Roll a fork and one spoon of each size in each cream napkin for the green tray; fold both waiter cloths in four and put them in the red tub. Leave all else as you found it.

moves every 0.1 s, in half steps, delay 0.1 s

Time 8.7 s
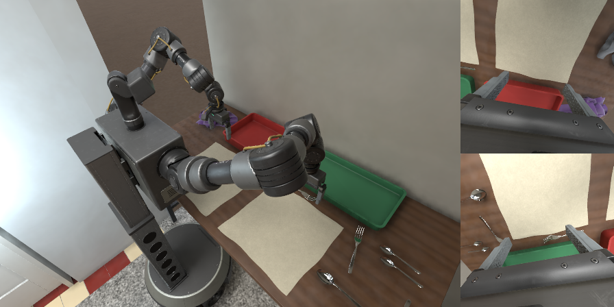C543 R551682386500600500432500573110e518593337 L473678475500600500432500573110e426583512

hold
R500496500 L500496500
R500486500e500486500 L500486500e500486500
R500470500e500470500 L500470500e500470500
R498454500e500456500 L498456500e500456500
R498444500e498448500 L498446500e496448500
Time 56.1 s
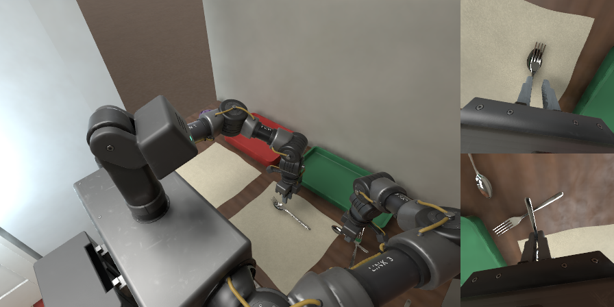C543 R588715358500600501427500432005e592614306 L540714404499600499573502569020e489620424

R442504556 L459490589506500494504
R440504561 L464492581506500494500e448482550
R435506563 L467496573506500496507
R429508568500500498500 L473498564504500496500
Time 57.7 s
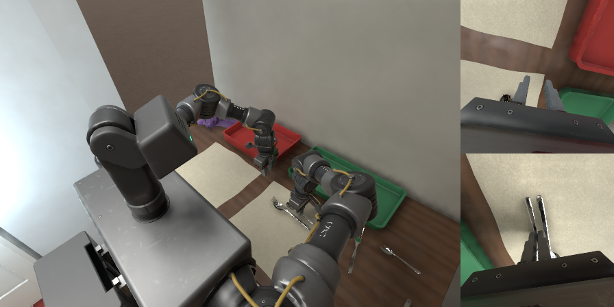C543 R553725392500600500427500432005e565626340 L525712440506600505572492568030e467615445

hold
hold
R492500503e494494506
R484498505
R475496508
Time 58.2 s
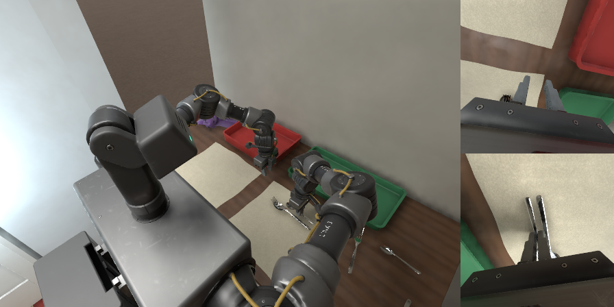C543 R553725392501600500427500432005e565626340 L525712440506600505572492568030e467615445

R473496508
R471496508
R471498508
R475496508
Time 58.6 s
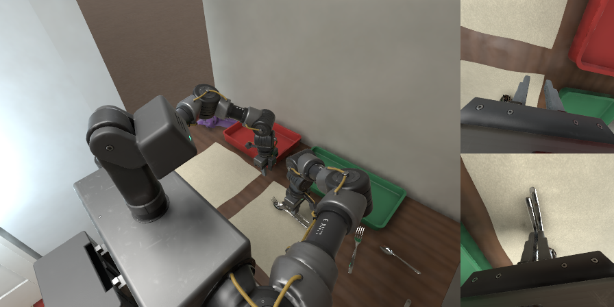C543 R548724393501600500427500432005e563626342 L525712440506600505572492568030e467615445

R476498506
R486498505
hold
R500500500
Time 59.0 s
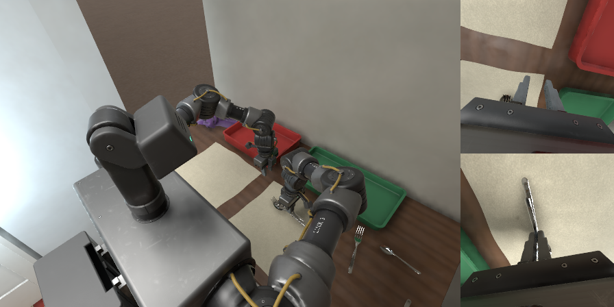C543 R544724395501600500427500432005e561626344 L525712440506600505572492568030e467615445

hold
hold
hold
R500502500
R500506500
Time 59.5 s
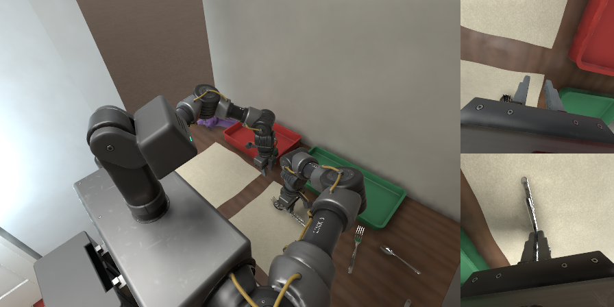C543 R544724395501600500427500432005e561626344 L525712440506600505572492568030e467615445

R500510500
R500510498
R500510498
R500510500
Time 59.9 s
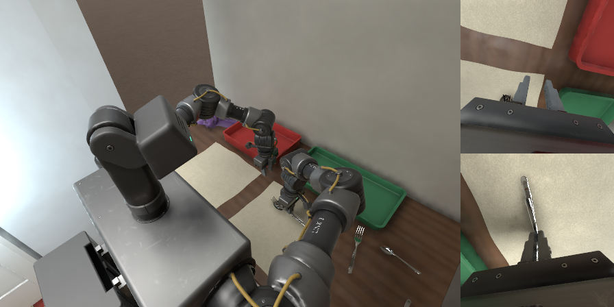C543 R544725395501600500427500432005e560627344 L525712440506600505572492568030e467615445

R500510500
hold
hold
hold
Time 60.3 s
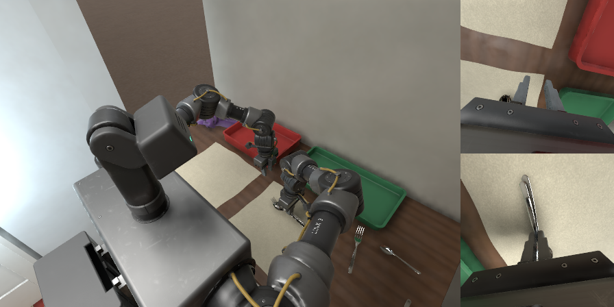C543 R544727395501600500427500432005e560628344 L525712440506600505572492568030e467615445

hold
hold
R500500500500500500510
R500500500500500500503
R498500500500500500506
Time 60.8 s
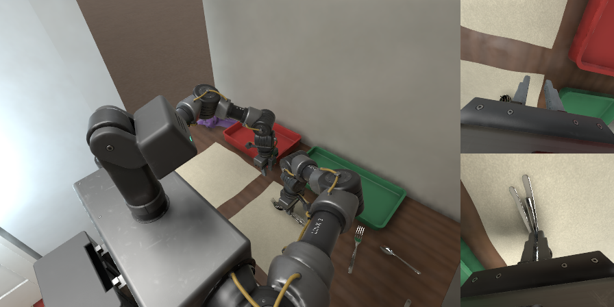C543 R544727395501600500427500432005e560628344 L525712440506600505572492568030e467615445

hold
hold
hold
R500500500500500500505
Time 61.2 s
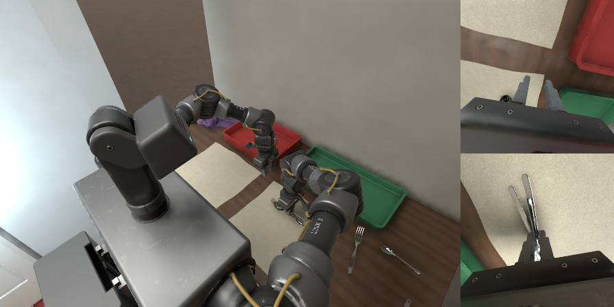C543 R544727395501600500427500432011e560628344 L525712440506600505572492568030e467615445

hold
hold
hold
R500498498
R502496498
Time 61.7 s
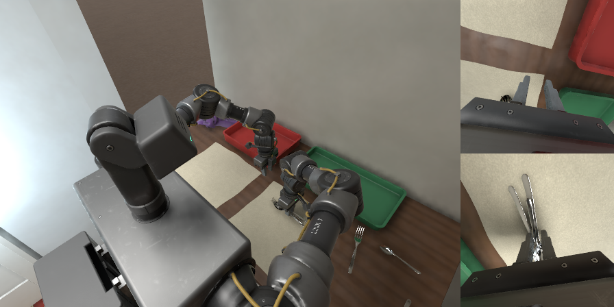C543 R544727395501600500427500432016e559628344 L525712440506600505572492568030e467615445

R504490498
R506480498
R508470495
R510466493
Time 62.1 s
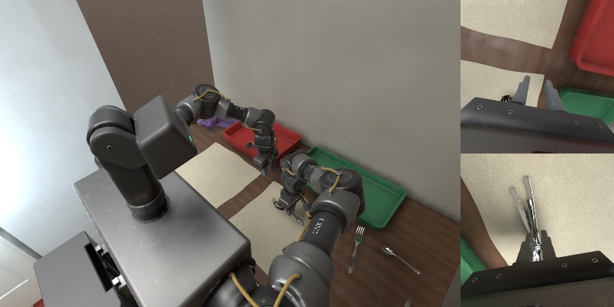C543 R544726395501600500427500432016e560627344 L525712440506600505572492568030e467615445

R509464491
R510464493
R510466493
R508470493
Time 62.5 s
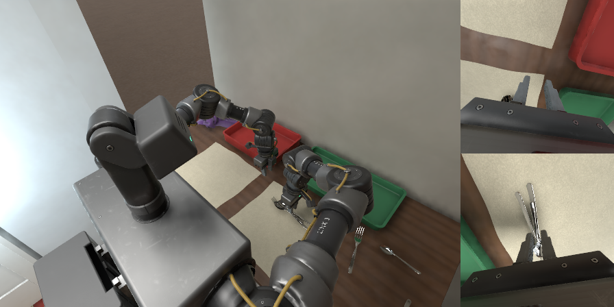C543 R546720393501600500427501432016e564623342 L525712440506600505572492568030e467615445

R506478496
hold
hold
hold
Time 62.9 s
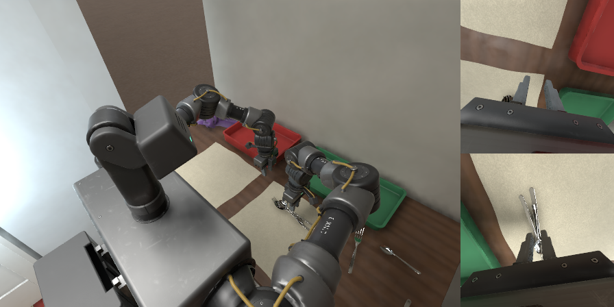C543 R547715393501600500427500432016e566620341 L525712440506600505572492568030e467615445

R510500497500500500504 L504502496
R520502495500500500507 L509504491
R537506491 L517510485498500502500
R551510488500498500510e517496487 L525514480498500504503
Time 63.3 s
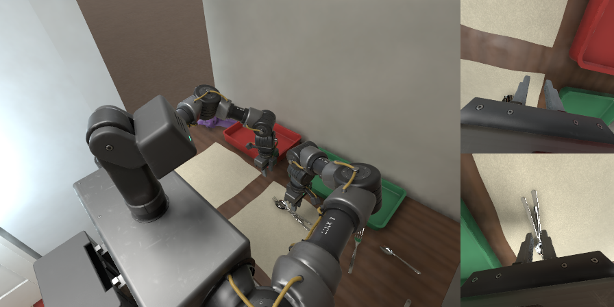C543 R549715392501600500427500432023e567620340 L526713439506600505572492568030e468616444

R563514485 L530518476496500504500
R569514485500500500504 L532518474496500504500
R567514485 L532518474496500504500
R569514485500500500503 L532518474496500504500
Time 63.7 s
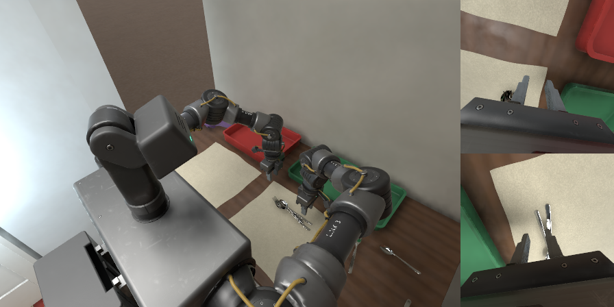C543 R559717390500600500427500431031e570620337 L531716435504600503573495569033e474618439

R567512485 L530518474
R567514485 L530520476498500504500
R555516490 L524522478498500502500
R541520491 L519522483498500502500
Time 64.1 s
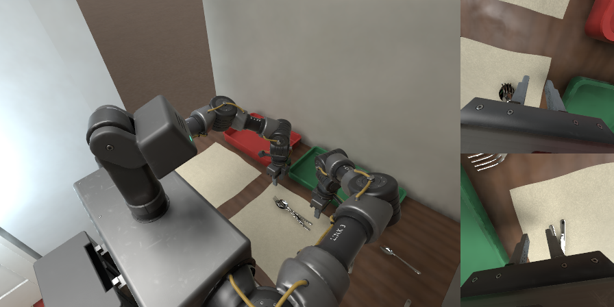C543 R574720387500600500427500431034e573621333 L537720430501600501573499569033e481622433

R524524494 L511524491
R510526497500500500500 L506526498
R502526500 L500528500
R500526500 L500528500500500500500
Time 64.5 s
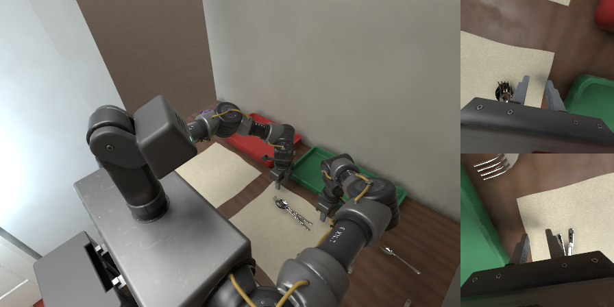C543 R578724386500600500427500431034e573624333 L539724428500600500573500569033e485626428

R500528500 L500526500
R500526500 L500526498
R500520500 L500520500
R498514500 L500514500
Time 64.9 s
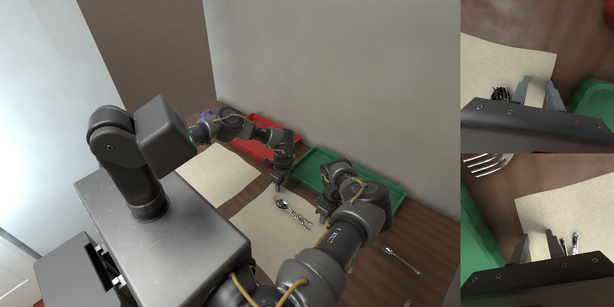C543 R578729386500600500427500431034e572628334 L539729428500600500573500569033e486629426

hold
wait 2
L500500500
R502502500 L500502500
R500504500 L500506500
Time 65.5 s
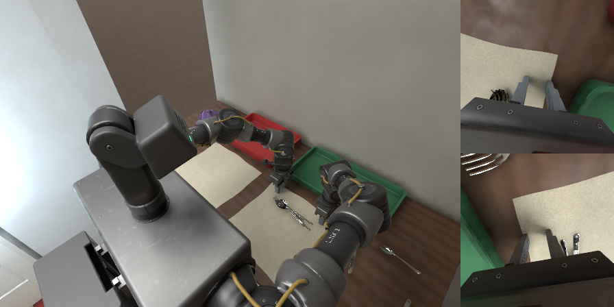C543 R578731386500600500427500431034e571629334 L539731428500600500573500569033e486631425

R500506500
R500506500 L500506500
R500506498 L500506500
R500508498 L500508500
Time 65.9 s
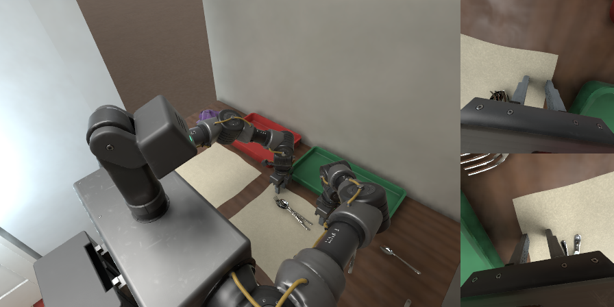C543 R578731386500600500427500431034e571630334 L539732428500600500573500569033e486631425

L500508500
hold
hold
R500506498498500500493 L498506500500500500494
L498506498
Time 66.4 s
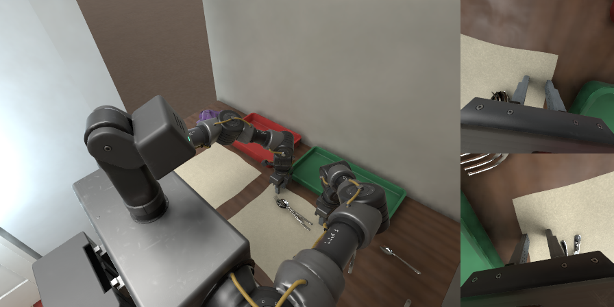C543 R578732386500600500427500431034e571630334 L539732428500600500573500569033e486632425

R498508496500500500490 L498506498500500500490
R496508496 L496506496
R496506494500500502493 L496506496500500500494
R496506494 L496506496
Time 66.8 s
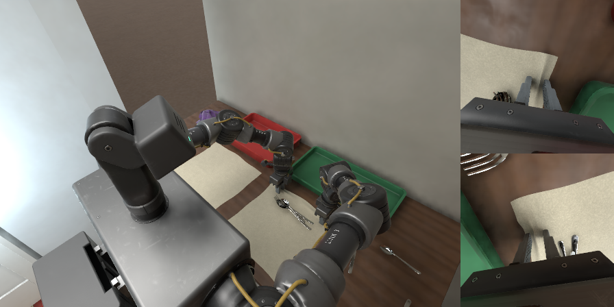C543 R578732386501600500427501431024e571630333 L539732428500600500573499569023e486632425

R496506494498500500496 L496506498500500502496
R496506494498500500500 L494506496
R496508494498500500496 L494506496500500500496
R494506494 L494506496
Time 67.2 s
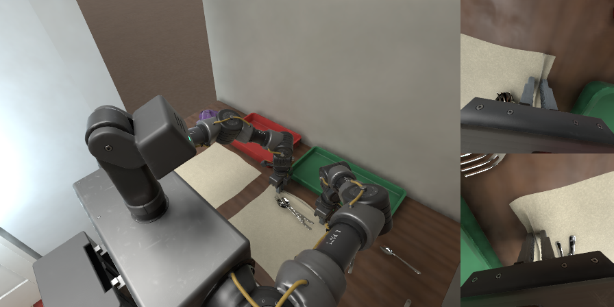C543 R577732385501600500427501431013e572630333 L538732427500600501573500568014e486631426

R494506494500500502497 L494506496498500500497
R494506494 L494506496
R496508494500500500495 L494506496
R496506494498500500500 L494506494500500502495
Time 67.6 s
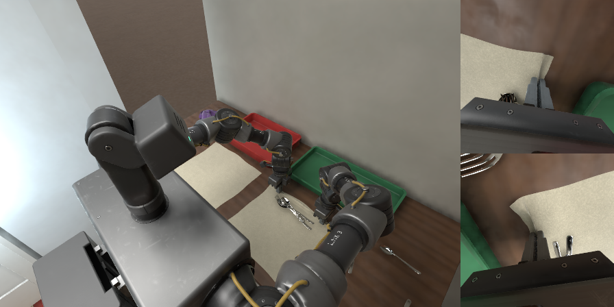C543 R576732384500600501427500431003e573630332 L537732427501600500573500569004e485631427

R493506492 L494506494
hold
L496508498
hold
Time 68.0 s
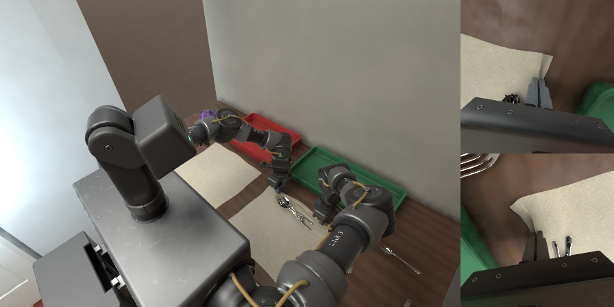C543 R575732384500600500427500431002e573630332 L537732426500600500573500569002e484631427

R500508498 L496506498
hold
L498506500
hold
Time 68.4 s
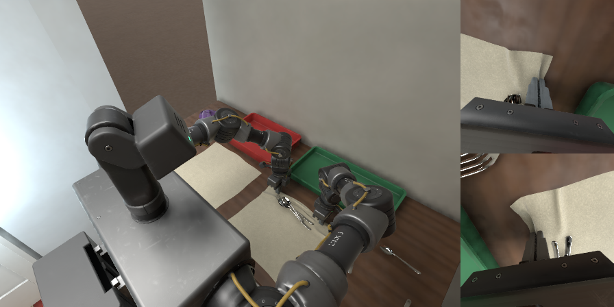C543 R575732384500600500427500431002e573630332 L536732426500600500573500568002e484631427

hold
hold
hold
R498504496 L498502500500500500500
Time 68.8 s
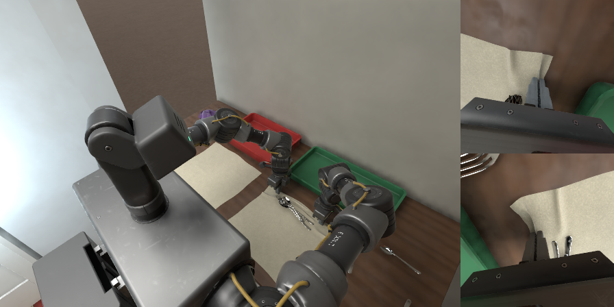C543 R575732384500600500427500431002e573630332 L537732426500600500573500568002e484631427

R498500496500500500500 L496498498
R498492494502500498500 L494490496502500498500
R496484494504500496500 L494482496504500496500
R493476492506500496500 L492476495506500496500
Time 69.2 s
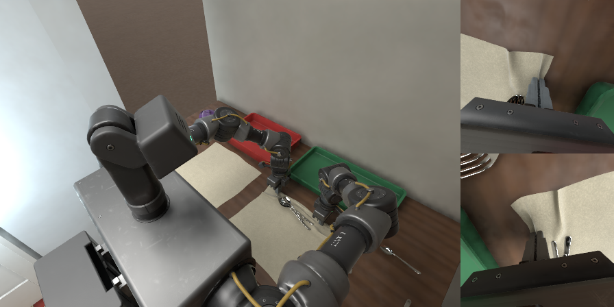C543 R575731383501600501427501431002e574629331 L536731425501600501573499568002e483631429

R491474491506500496500 L489474493506500496500
R491478489506500494500 L487476491506500494500
R489480487505500492500 L487480489507500491500
R487482487507500491500 L483484487507500491500
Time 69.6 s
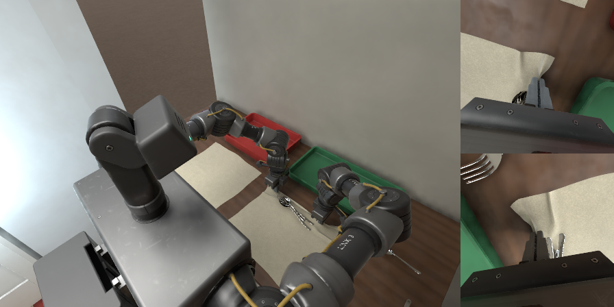C543 R574726381505600505427507432002e578626327 L534726424505600505573493568002e480628433

R485482485507500491500 L483484485509500491500
R483486483509500491500 L481484483509500491500
R483488481509500489500 L481486481509500491500
R482492479509500489500 L481490483509500491500
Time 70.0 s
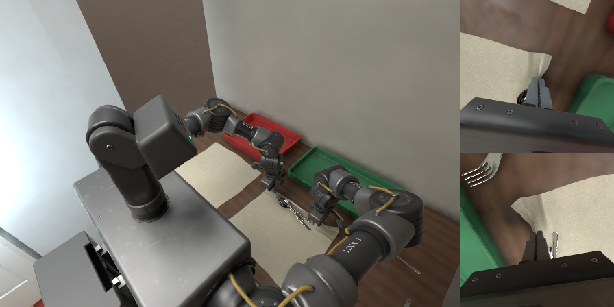C543 R570723379510599510428514432002e581624323 L531723421511599510572485568002e476626437

R481494481509500489500 L481494483511500489500
R480496479509500489500 L479498482511500489500
R480498479511500487500 L476498480511500489500
R480498479511500487500 L479498482511500489500
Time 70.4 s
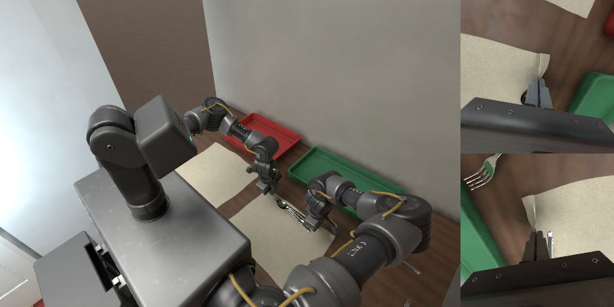C543 R567722375517597516429524433002e583624320 L527722417518597517571475566002e473626439

R481498481509500489500 L481498483509500489500
R485498485507500491500 L485500487507500491500
R491500491506500494500 L489500491506500494500
R496500494
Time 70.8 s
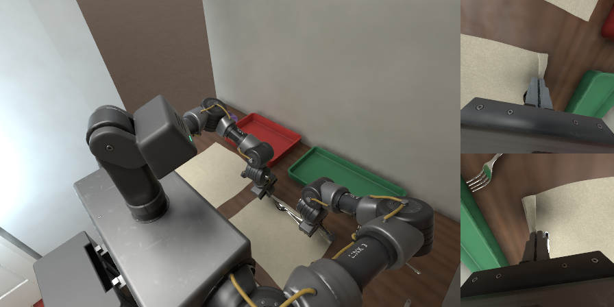C543 R564722372524595522431533435002e584625319 L524722414524595522569467565002e472627440

L498500498
R500500498
hold
hold
R498500498502500498500 L496500498502500498500
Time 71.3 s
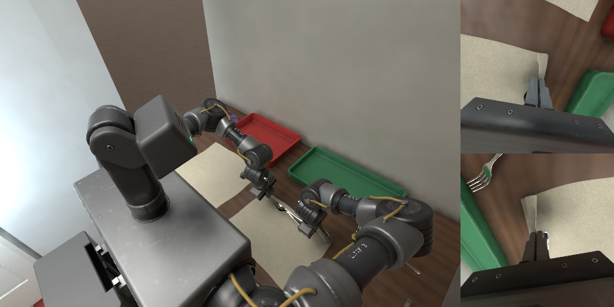C543 R563722372525594523432534435002e584625318 L524722414525594523569466564002e472627440

R494502494504500496500e498498504 L494502494504500496500
R489504489507500491500 L487504489510500493500
R485504485509500489500 L483504485511500491500e513504489
R481504481513500487500 L480504479513500487500
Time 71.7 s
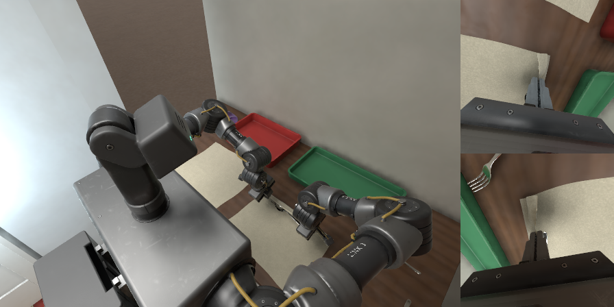C543 R562722371528592526433538437002e584625319 L522722413528592526568462563002e472628439

R478504480513500485500 L480504479513500485500
R478506480513500485500 L478508480513500487500
R479510482511500485500 L479510482513500487500
R481512483511500487500 L481512481513500489500
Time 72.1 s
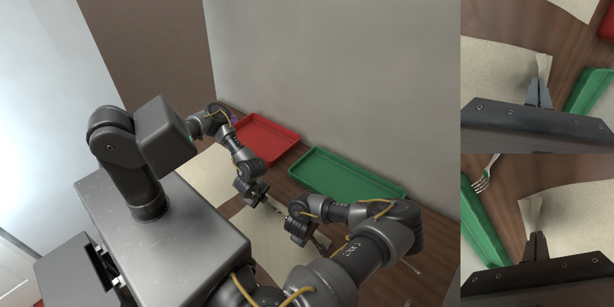C543 R558723367536587534437549440002e582629321 L519723409536587533564451559002e474631437

R481514483511502487500 L481514481513498489500e537520463
R483516481511502489500 L483516481511500489500e547508454
R481516481511500489500e461524539 L481516481511500489500e552506448
R483518483509500489500e457520543 L481516485509500491500e548510444
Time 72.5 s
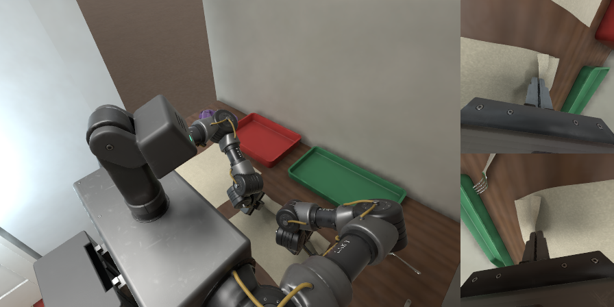C543 R555725364542582539440557444002e577634325 L515726406541582539560443556002e480634430

R485514487507500489500e453518548 L483514485510498493500e542518447
R487512489505500492500e461516537 L487512491508498493500e535518453
R491508493e468508528 L493508492e525510464
Re481502517 L498504496e514502479
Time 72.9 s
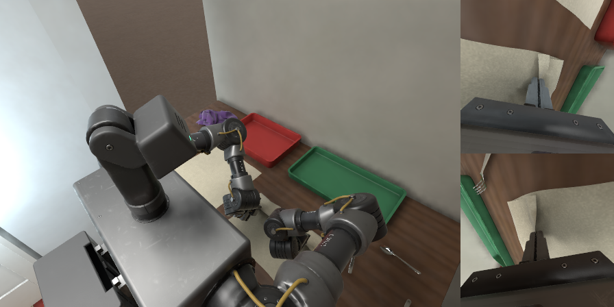C543 R552728361546577544444564447002e570638332 L512728403546577544556436553002e488637421

L498502498502500500500e509500491
hold
L500500500
hold
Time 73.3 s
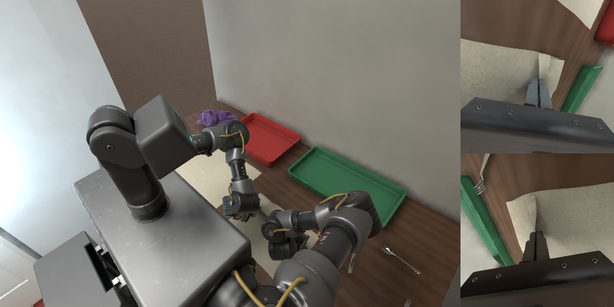C543 R551729361547577544444564447002e567638334 L512729403546577545556436552002e490637418

R500498500502500500510 L500500500500500500510
R502498500502500500506e495492508 L500500500500500500506e506490498
R502498498500500500508e491486515 L500498500498500498504e508484493
R500498500500500500500e487482519 Le513482489
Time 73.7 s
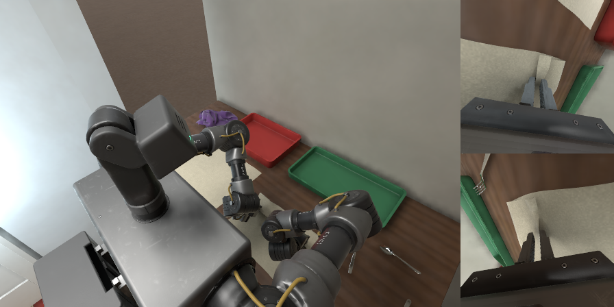C543 R552729361547576544444564448012e567638335 L512729403546577544556436552012e490637418

R500496500500502500504e489490513 L502496500
R500496500e495492508
R500496500500500500500e498496502 L502496500500500500503
Re500498500
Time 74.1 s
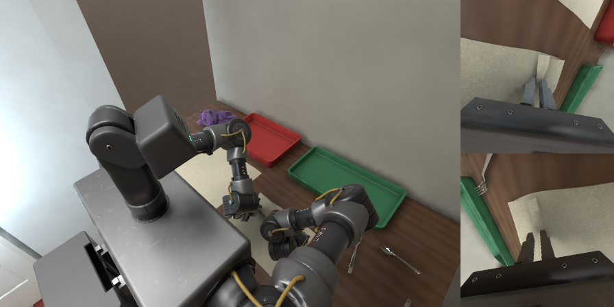C543 R552728361547576544444564448013e565635337 L512728403547577544556436553015e492634417

R498496498500500502503 L498494498498500502500
R496490496496500504500e500478506 L496490496496500504500
R493482492494500506503e505466508 L494484494494500506505e501472510
R491478493493500509500e508460503 L489480491493502509500e505460508
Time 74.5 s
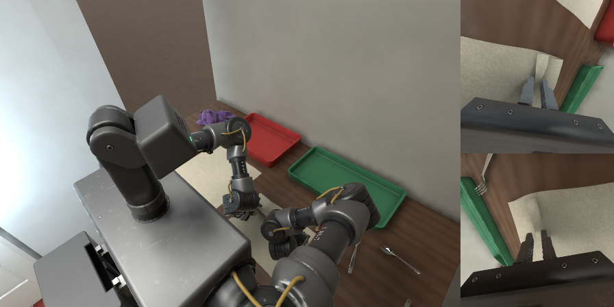C543 R551727360546578543443563447019e566634337 L512727402546578543557437554020e492633417

R491476493489500511509e523460490 L491476493491500511509e501450520
R496476500487500513500 L498474494487500513500
R501476510483500517511 L512476501483500517510
R506478526478500522500 L525476506480500522500
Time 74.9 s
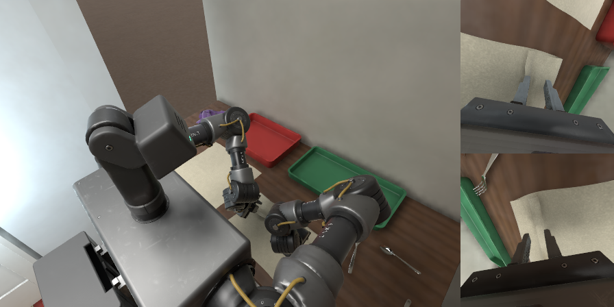C543 R550723360540583538439555443035e569626337 L511723401540584537561445557036e491625421

R511476537476500526510 L535476511476500526511e449454566
R511476541474500528500 L539476511474500528500e456462551
R511476541474500530510 L541476511472500528510
R511474541474500530500 L539476511472500526500
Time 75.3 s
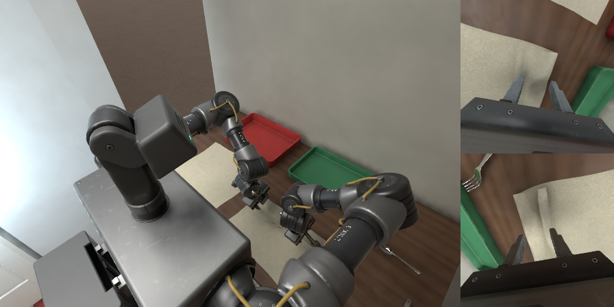C543 R552718366526594523431535436056e577617329 L517718403525594524568465564057e483617431

R513474539476500528510 L539476513472500526510
R513476539476500528500 L539476513474500526500
R511480535478500526500 L535478509476500524500
R508482531482500521500 L529482508481500519500
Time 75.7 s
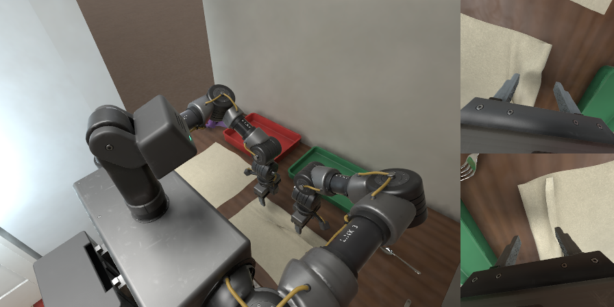C543 R554714374508599508427511432070e579612327 L524714405508599507572489568070e480612434

R505488518487500513500 L518488505487500513500
hold
R500498502498500502500 L500498500498500502500
hold
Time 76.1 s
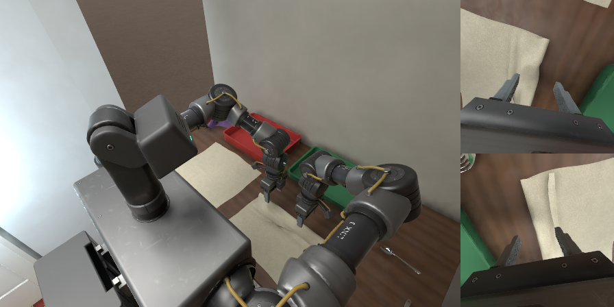C543 R555712377500600500427500432070e577611330 L528712406501600500573500569070e482611433

hold
R496506500500500500497 L502506496500500500497
R492512501 L501512490
R486520501 L503518484
